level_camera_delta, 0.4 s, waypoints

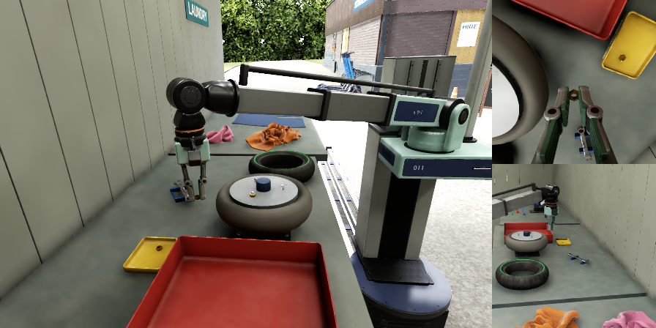R -127 300 599, 0 100 0, -96 0 -28, 12. Base. Camera 429, -1 36 93, 100 3 0

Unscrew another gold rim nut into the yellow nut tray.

R403552432500546500488 B500500500
